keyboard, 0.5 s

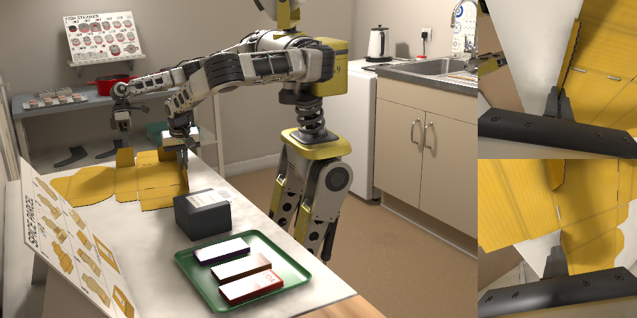R -428 529 1621, 8 89 -45, 18 -45 -87, 0. L -208 532 1431, -4 97 25, -98 1 -22, 3. Base. Camera 1434, -2 34 94, 100 6 0

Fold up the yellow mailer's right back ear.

R> d11 r3 s57 i16 j3 L> x3
